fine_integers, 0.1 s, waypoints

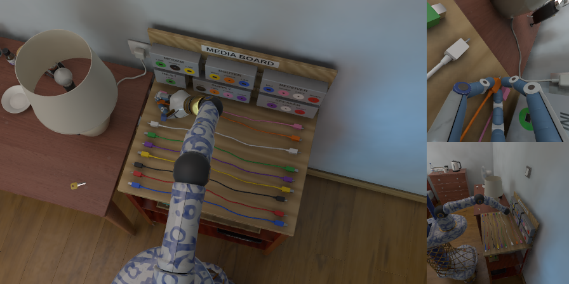R 725 156 800, 29 73 -63, 89 3 45, 16, tips 0 -15 147, 14 8 147, -14 9 147. Base. Camera 92 -105 2248, 33 4 -94, 12 -99 0
72515,15552,79976,-16274,-20624,-12065,1600,0,-1537,14655,1384,772,14656,-1437,868,14689,0,0,0

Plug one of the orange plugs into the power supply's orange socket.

72539,15573,79916,-16256,-20514,-12237,0,0,-895,14410,636,386,14259,-560,354,14233,70,27,0
